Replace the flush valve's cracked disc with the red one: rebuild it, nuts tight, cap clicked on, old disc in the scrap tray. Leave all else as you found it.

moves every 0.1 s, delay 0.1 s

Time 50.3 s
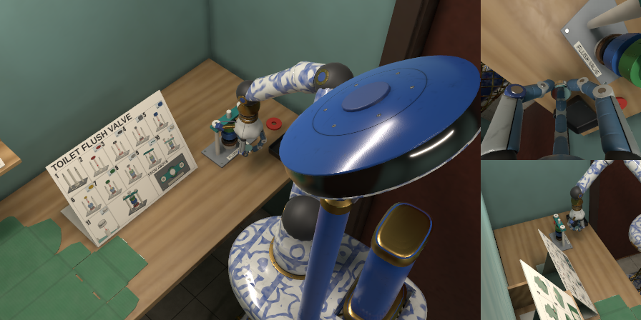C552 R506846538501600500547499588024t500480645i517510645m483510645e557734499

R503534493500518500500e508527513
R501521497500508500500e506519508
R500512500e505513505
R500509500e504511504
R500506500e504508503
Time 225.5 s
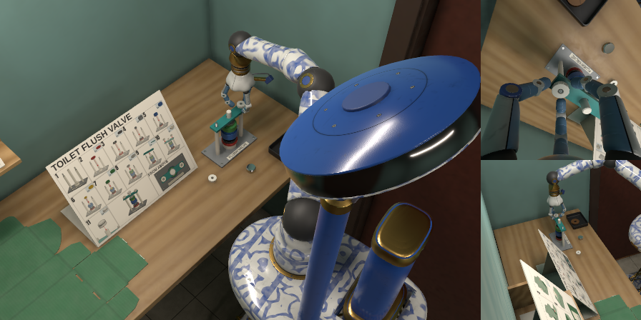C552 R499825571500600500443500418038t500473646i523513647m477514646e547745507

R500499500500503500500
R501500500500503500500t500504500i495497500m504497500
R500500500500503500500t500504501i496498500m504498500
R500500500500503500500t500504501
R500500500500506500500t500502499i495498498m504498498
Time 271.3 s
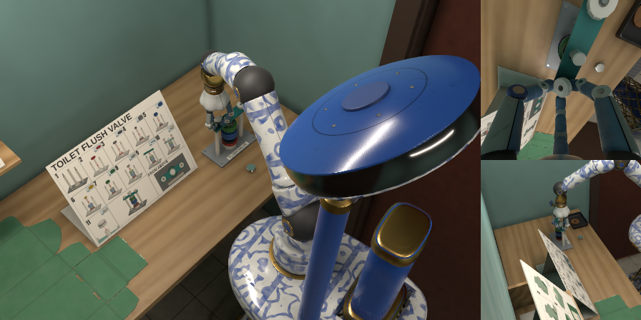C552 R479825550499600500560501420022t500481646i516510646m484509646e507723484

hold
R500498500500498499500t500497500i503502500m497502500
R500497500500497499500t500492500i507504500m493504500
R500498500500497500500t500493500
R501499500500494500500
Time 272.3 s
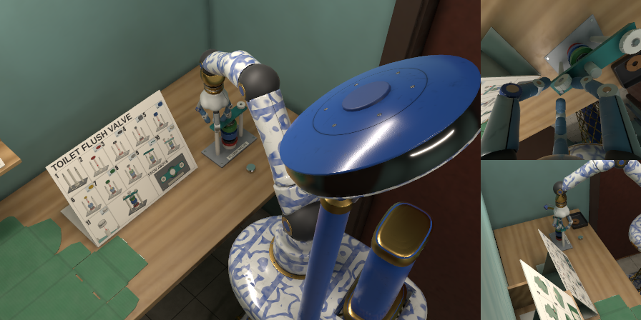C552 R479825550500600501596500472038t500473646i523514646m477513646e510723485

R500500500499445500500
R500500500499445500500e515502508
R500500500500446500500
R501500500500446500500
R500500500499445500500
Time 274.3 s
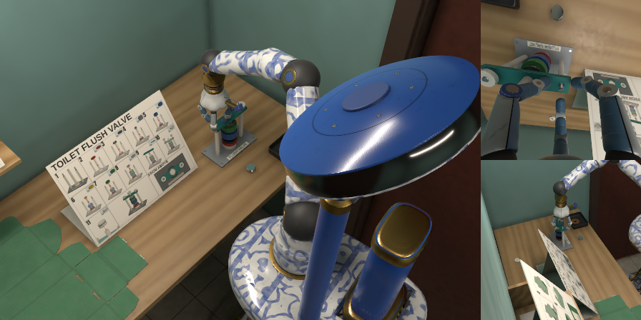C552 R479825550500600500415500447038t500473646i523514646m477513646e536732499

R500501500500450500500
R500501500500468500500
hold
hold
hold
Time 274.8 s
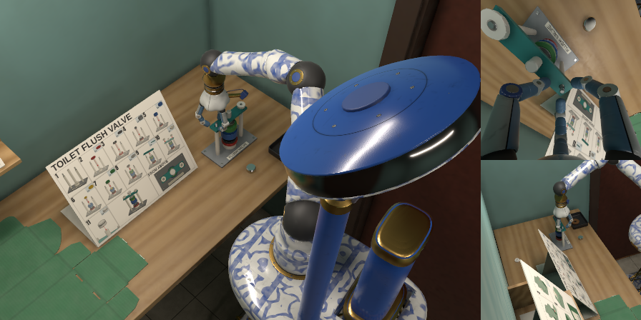C552 R480825550500600500459500409038t500473646i523514646m477513646e540736502

R500500500500501500500t500505500i496498500m503499500
R500500500500502500500
R500500500500503500500t500505500i496498500m503498500
R500500500500503500500t500504500i496497500m503498500
R500500500500503500500t500503500m503498500
R500499500500506500500m503498500
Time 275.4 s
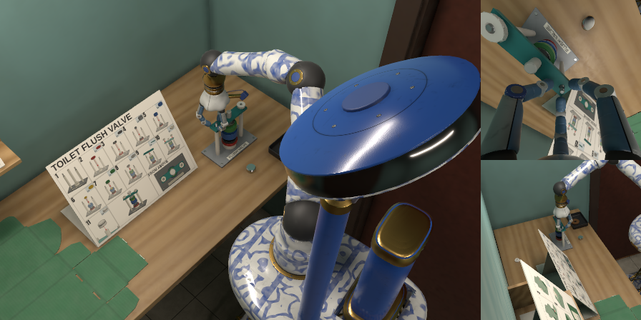C552 R480825550500600500456500410028t500479646i519511646m480511646e540735502

R500499500500524500500t500505498i494496497m506497498e497497498
R500500500500543500500t500506497i492496496m507496497
R500500499500552500500t500506498i492496497m507496497
R500499499500554500500t500497502i504502502m498502502
R500499500500555500500i506504503e489491494
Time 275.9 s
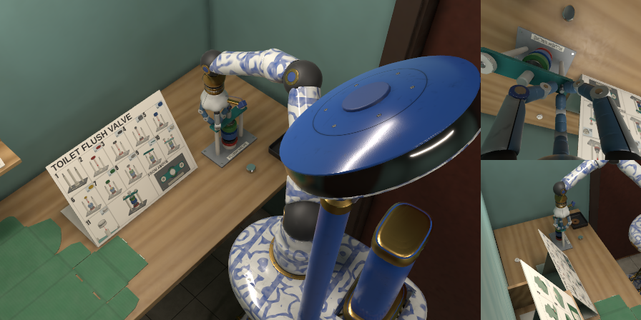C552 R479825550500600500417500445011t500486644i511506644m488507644e537733500

R500500500500554500500
R500500500500554500500m498501501
R500500500500554500500t500499500
R500500500500554500500e489495493
R500500500500555500500
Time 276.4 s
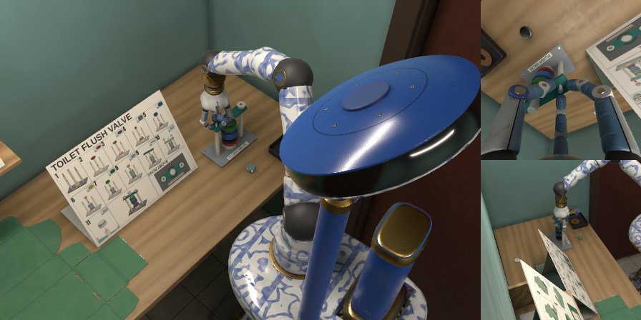C552 R479825550500600500408500539022t500481647i517510646m484510646e530728496

R500499500500555500500
R500500500501554500500
R500500500500554500500e489495494
R500499500500554500500
R500500500500555500500
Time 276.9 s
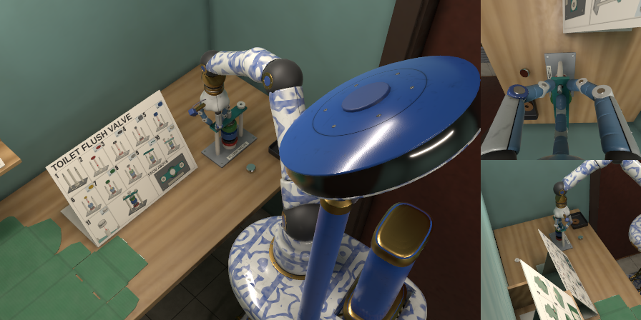C552 R479825550500600500483500599022t500481646i517510646m484510646e524725492

R500500500501554500500
R500500500501554500500e489497494
R500500500500554500500
R500499500500555500500
R500499499500555500500m499500500
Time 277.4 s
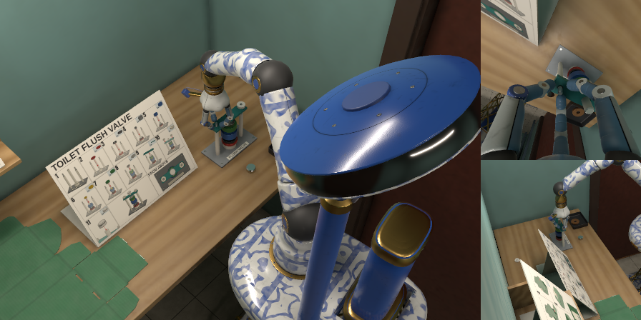C552 R479825550500600500573500568022t500481646i517510646m484510646e518724489

R500500500501554500500
R500500500501554500500e489500494
R499500500500554500500
R500500499500554500500
R500500500500554500500
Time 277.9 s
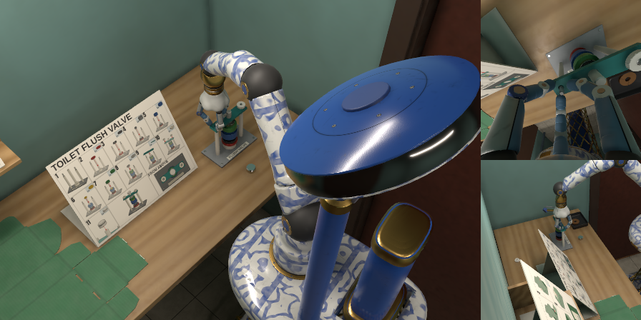C552 R479825550500600500597500475023t500481646i517510646m483510646e511723486

R500499500500551500500
R500499500500532500500
R500500500500512500500
hold
hold
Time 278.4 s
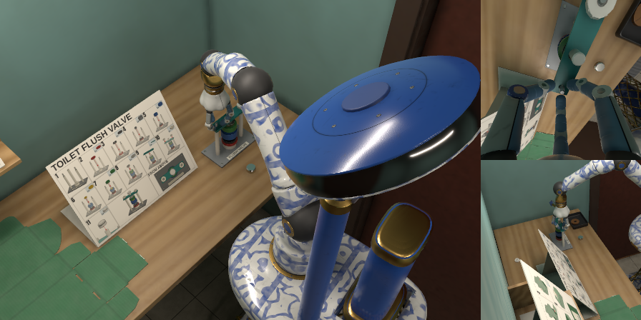C552 R479825550500600500559500420023t500481646i517510646m483510646e506724483

R499498499500498500500t500497500i503501500m497502500
R500497499500497500500t500492500i507504500m493504500
R500498500500497500500i506503500
R500499500500494500500
R500500500500477499500
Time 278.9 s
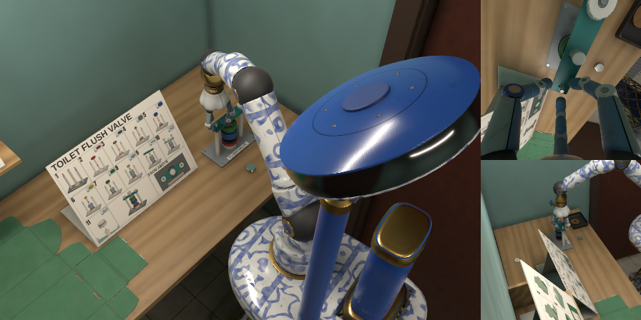C552 R479825550500600500562500421035t500475646i522513646m478513646e506723483

R500500500500459499500e512499506
R501500500500450500500
R501500500500448501500
R500500500500448500500
R500499501500448500500
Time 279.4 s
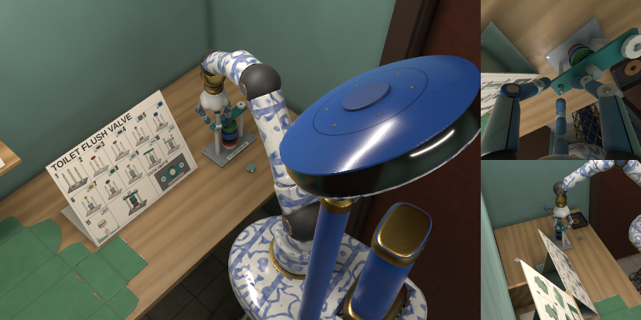C552 R479825550500600500595500469038t500473646i523513646m476514647e512723485

R500500501499448500500
R500500500499448500500
R500500499500449500500
R500500499500448500500e515502507
R500500500500448500500
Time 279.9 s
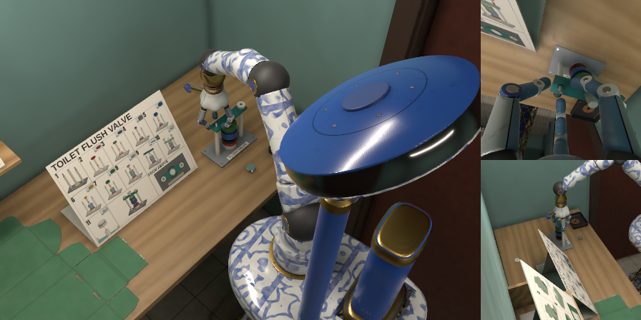C552 R479825550500600501574499567038t500473646i523513646m476514647e517723488

R501501501499448500500
R500501500499449500500
R500501500499452500500
R500501500500469500500
R500501500500488500500
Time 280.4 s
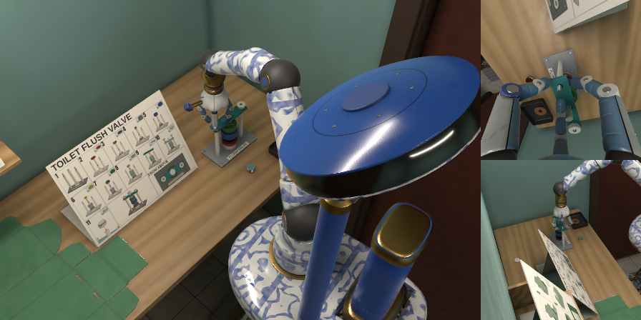C552 R479825550500600500491500600038t500473646i523513646m476514647e523725492

hold
hold
R500500500500501500500t500502500i498499500m502500500
R500500500500502500500t500505500i496498500m504498500
R500500500500503500500
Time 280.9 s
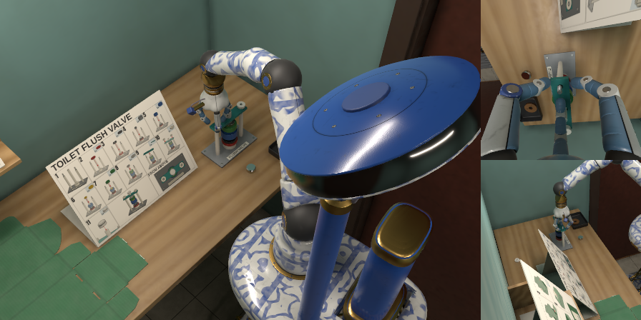C552 R479825550500600500481500598037t500474646i523513646m477513646e524725492

R500500500500503500500t500505500i496498500m504498500
R500500500500503500500t500501500i499500500m501500500
R500500500500505500500t500506498i493496497m507496497
R500500500500517500500i493496497
R500500500500530501500t500505498i494496497m506496497
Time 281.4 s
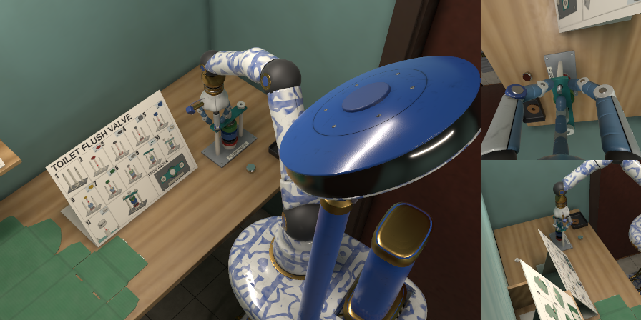C552 R479825550500600500487500599025t500480646i517510646m483510646e523725492

R500499500500537500500t500503499i495497498m505497498e495497497
R500499500500538500500t500498501i502501502m498501502
R500500500500539500500t500505498i493496497m506497497
R500500500501536500500t500496502i505503503m495503503
R500499500501523500500t500496502
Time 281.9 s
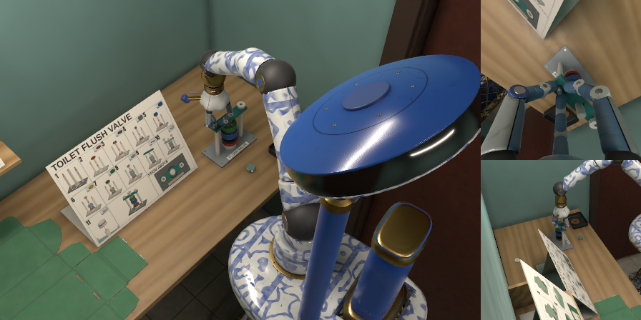C552 R479825550500600500548500588012t500485644i511506644m488507644e520724490

hold
R501500500
hold
Rt500497500i503502500m497502500
R500498500500499500500t500492500i507504500m493504500
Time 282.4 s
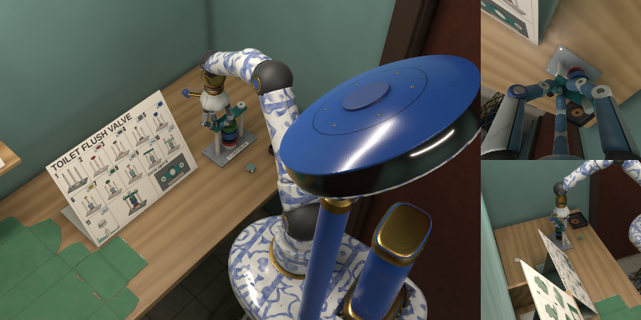C552 R479825550500600501565500576022t500481646i516509646m484510646e518723489

R500497500500498500500
R500497500500497500500
R500499500500494500500
R500500500500482500500
R500501500499469500500
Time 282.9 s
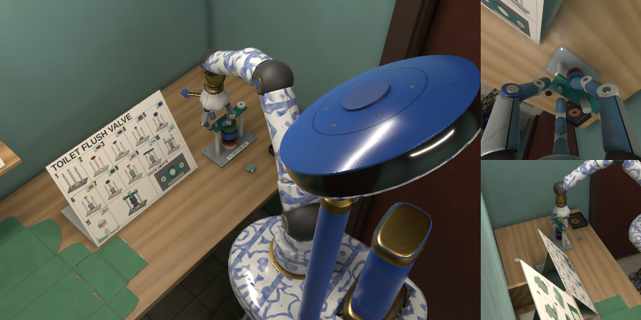C552 R479825550500600501558499581037t500473646i523513646m477513646e519723489

R500501500499463500500
R500501500500461500500
R500501500500461500500e511504506
R500501500500463500500
R500501500500477500500
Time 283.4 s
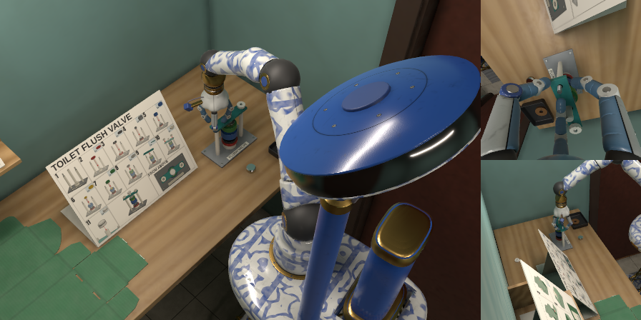C552 R479825550500600500494500600038t500473646i523513646m477513646e523725492

hold
R500500500500499500500
hold
Rt500502500i498499500m502500500
R500500500500501500500t500505500i496498500m503498500
R500500500500502500500i496498500m503498500
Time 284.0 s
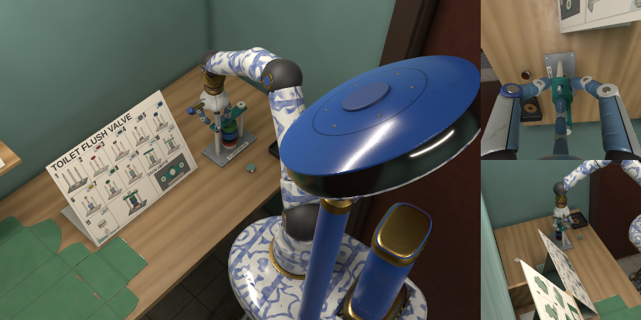C552 R479825550500600501481499598035t500474646i522513646m478513646e524725492

R500500500500503500500t500504500i496498500m503498500
R500500500500503500500t500504500i497498500m504498500
R500500500500503500500t500502499i497498499m503499499
R500500500500505500500t500505498i494496497m506497497
R500500500500517500500t500506498i493496497m507496497
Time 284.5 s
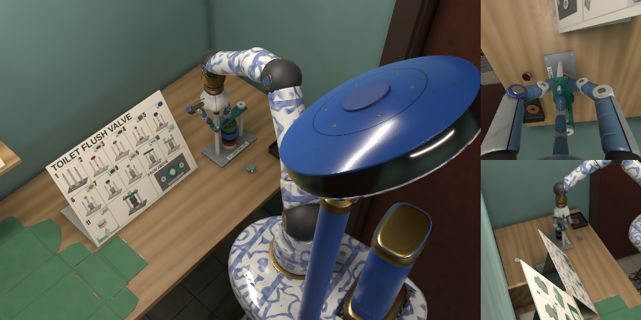C552 R479825550500600501486499599023t500480646i517510646m483510646e524725492

R500499500500530500500t500505498i493496497
R500499500500537500500t500498501i502501502m497502502
R500500500500538500500t500496502i505503503m495503503
R500500500500539500500e493498496
R500500500500536500500
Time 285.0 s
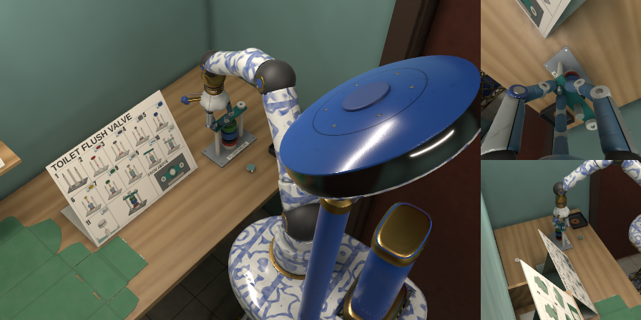C552 R479826550500600500542500591019t500482646i515508646m484509646e520724490

R500499500500523500500
hold
hold
hold
R500499499500498500500t500494500i506503500m495503500
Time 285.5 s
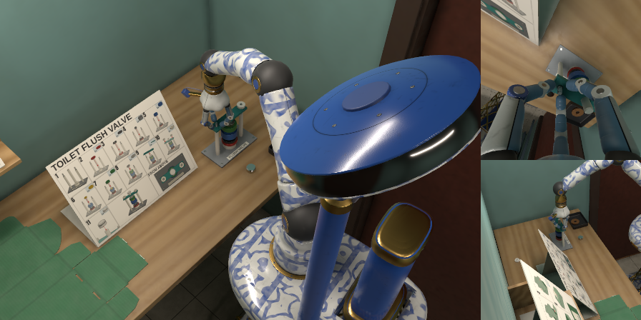C552 R479825550500600500565500576022t500481646i516509646m484510646e518724489

R500497499t500492500i507504500m493504500
R500497500500497500500
R500499500500494500500
R500501500500482500500i502501500
R501501500500469500500
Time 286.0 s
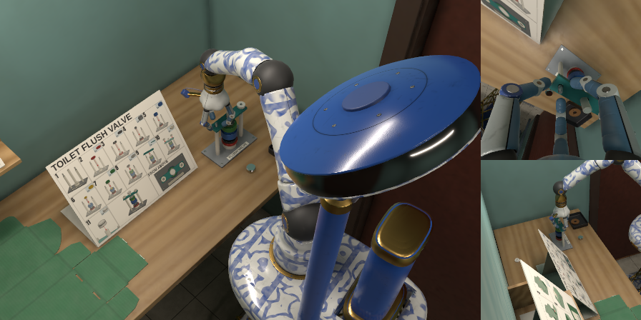C552 R479825550500600500558500581037t500474646i523513646m477514646e519724489

R501500500500462500500
R500500500500461500500
R500501500500461500500e511504507
R500502500500464500500
R500501500500477500500
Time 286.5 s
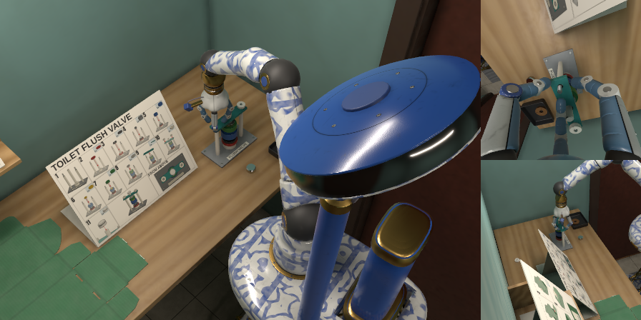C552 R479825550500600500494500600038t500473646i524513646m477514646e523725492

R499500500500491500500
hold
hold
R501500500500502500500t500502500i498499500m502500500
R500500500500503500500t500504500i496498500m503498500
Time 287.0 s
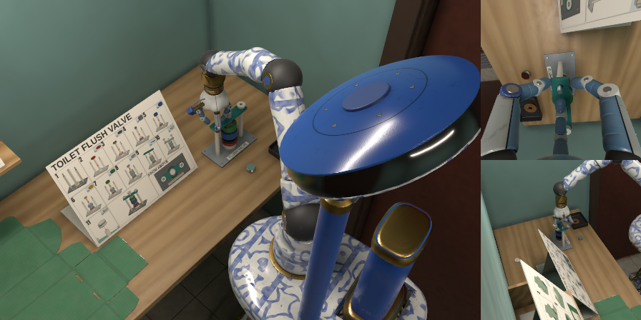C552 R479825550500600501480499598038t500473646i524513646m477513646e524725493

R500500500500503500500
R500500500500502500500t500504500i496498500m503498500
R500500500500502500500t500504500i496498500m503498500
R500500500500505500500m504498500
R500500500500518500500t500504498i493496497m506497497
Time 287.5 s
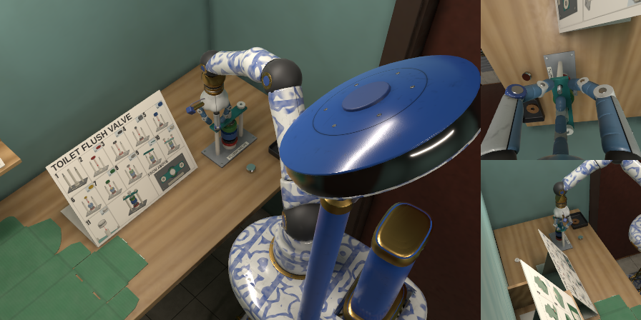C552 R479825550500600501485499599026t500480646i518510646m481510646e524725492

R500500500500531500500t500501500i499499500m501500500
R500499500500537500500t500504499i495497498m505497498
R500499500500538500500t500511496i487492493m513492494
R500500500500538500500t500498501i502501501m499501501
R500500500500536500500e495499496
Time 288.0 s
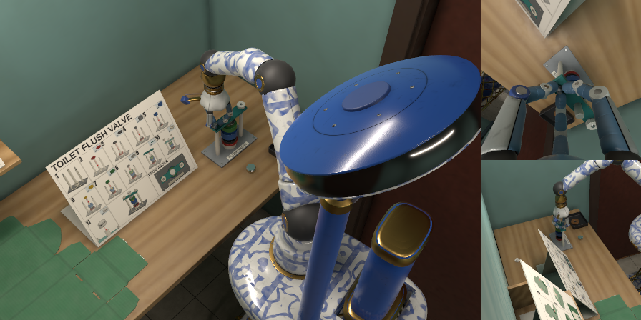C552 R479825550500600500542500591005t500488643i508504642m490505643e520724490

R500500499501523500500t500493503i509505504m492505504
Rt500498501m496502502
R500499500500501500500i501501501
hold
hold
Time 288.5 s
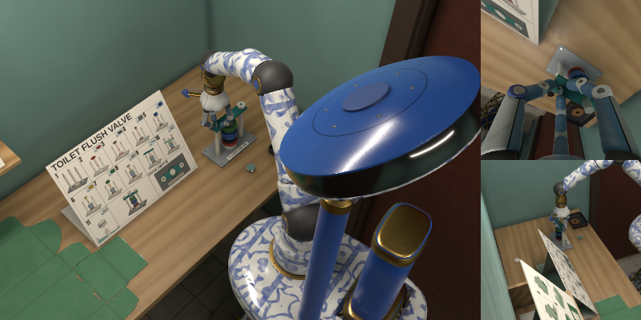C552 R479825550500600500565500576023t500481647i517509647m483510647e518724489

R500499500500498500500t500497500i502501500m498501500
R500497500500497500500t500492500i507504500m493504500
R500497500500497500500
R500499500500495500500
R500500500500483500500
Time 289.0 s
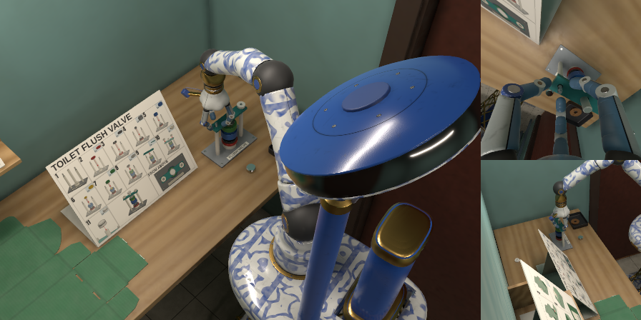C552 R479824550500600500562500579036t500474647i522513647m478513647e519724489

R500501500500469500500
R501501499500462500500
R500501500500461500500
R500501500500461500500
R500501500499463500500
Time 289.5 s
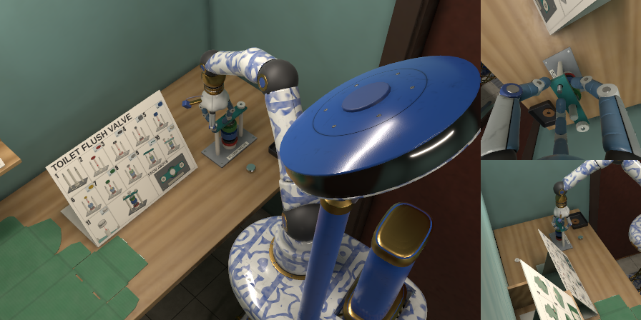C552 R479825550500600501508499600039t500473647i523513647m476514647e522724491

R500501500499477500500
R500500501500492500500
R500500500m500501500
R500500500500500500500
Rt500503500i497498500m502499500
R500500500500501500500t500505500i495497500m504498500
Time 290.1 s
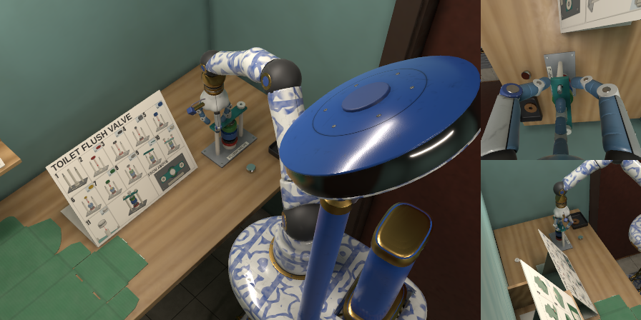C552 R479825550500600500480500598038t500473647i523514647m477513646e524725492

R500500500500502500500t500505500i495497500m504498500
R500500500500503500500t500505500i495497500m504498500
R500500500500503500500t500503499i496498498m503498499
R500500500500503500500t500510496i488493494m512493495
R500500500500505500500t500507497i492495496m508495496e502500501
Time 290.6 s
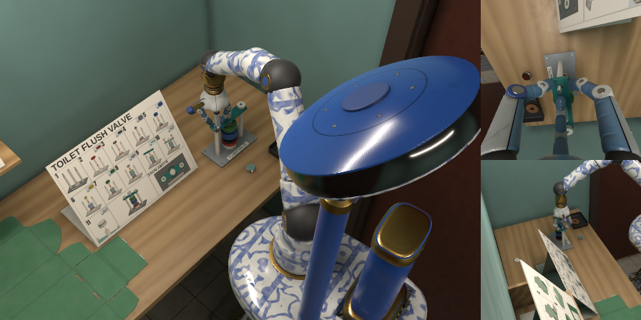C552 R479825550500600500484500599025t500480647i517510647m482510646e523725492

R500500500500517500500t500505498i494496497m506497497e500499500
R500500500500530500500t500495503i507504504m494504504
R500500500500537500500
R500499500500539500500m495503503
R500499500501538500500
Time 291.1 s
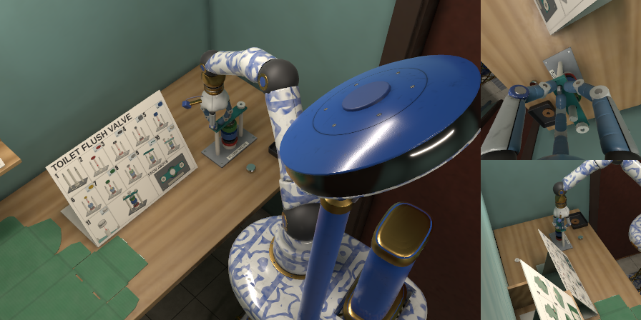C552 R479826550500600500522500598018t500483646i514508646m485509646e521725491

R500500500501535500500
R500500500500523500500
hold
hold
Ri499500500
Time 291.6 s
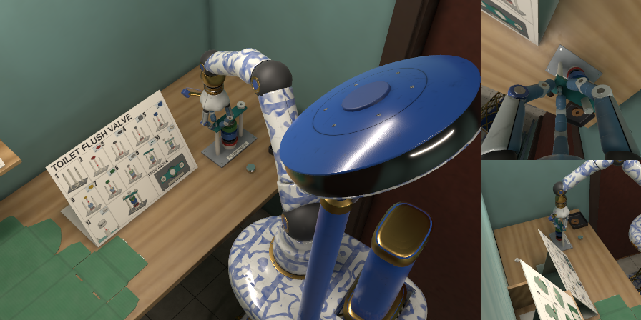C552 R479825550500600500565500576022t500481647i517509647m484509646e518724489

Rt500497500i501502499m497501500
R500498499500499500500t500492500i506505499m493504500
R500497499500498500500i507505499m493504500
R500497500500497500500i505503500
R500499500500494500500i502501501
R500500500500482500500
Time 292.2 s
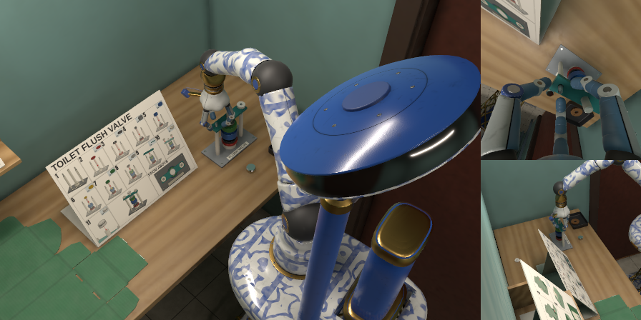C552 R479825550500600500563500578037t500474647i523514646m477513646e518723489

R500500500500469500500
R501501500500463500500e512503506
R501501500500461500500
R501501500500461500500
R500501500500464500500
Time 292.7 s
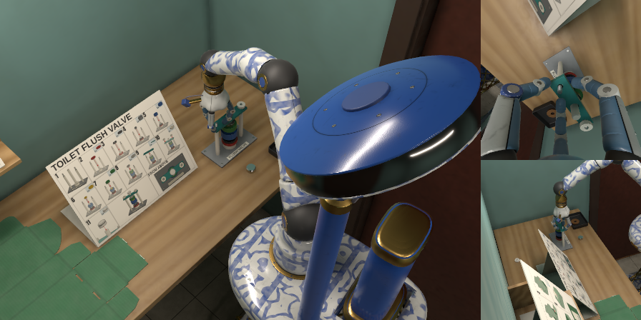C552 R479825550500600501522499597038t500473647i524514647m477513646e522724491

R500501500500477500500
hold
hold
hold
Rt500505500i495497500m504498501
R500500501500502500500
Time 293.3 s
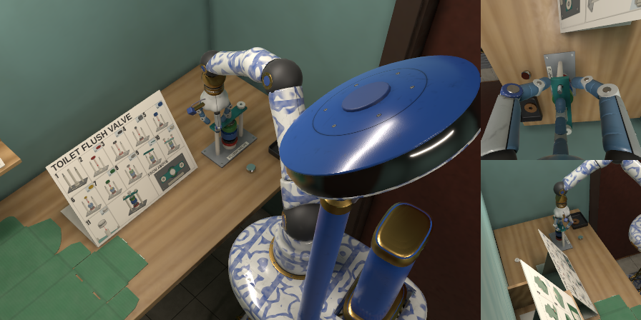C552 R479825550500600501481499598038t500473647i524514647m477513646e524725492

R500500500500503500500t500506500i495497500m505498500
R500500500500503500500t500503499i496497498m504498498
R500500500500503500500t500510496i488493494m512493494
R500500500499505500500t500516492i480488488m520488488
R500500500500517500500t500519490i477487485m523487485
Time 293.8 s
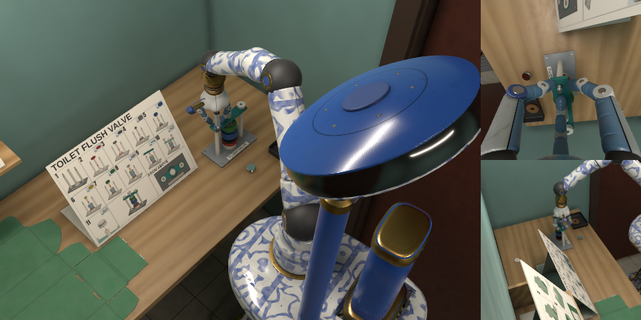C552 R479825550500600501485499599019t500482645i515509645m485509645e524725492

R499500500500530500500t500495503i506503504m495503504
R499499499500537500500t500491505i512507507m489506507
R499500499500539500500t500490505i513508507m487507507
R500500500501538500500t500495502i506504503m493504503e494498496
R501500500500535500500t500499500i501500500m498501501
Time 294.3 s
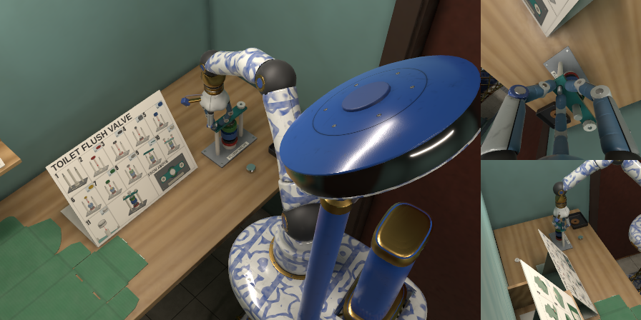C552 R479825550500600500536500593021t500481647i516509647m485509646e520724490

R501500500500523500500t500501499i498499499
Rt500501499m499499500
hold
hold
R500500500500501500500
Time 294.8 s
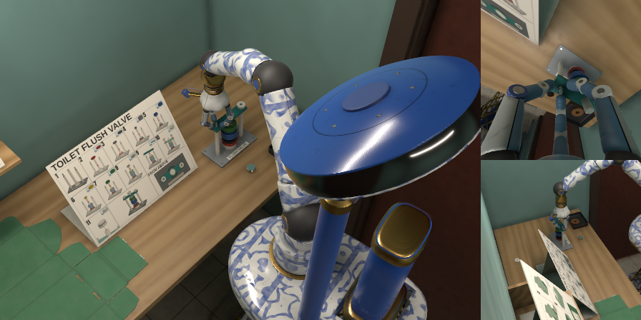C552 R479825550500600500565500576023t500481646i517510647m483510647e518724489

R500500500500505500500
R500500500500518500500m500499500
R500500500500531500500
R500500500500538500500
R499500500501540500500
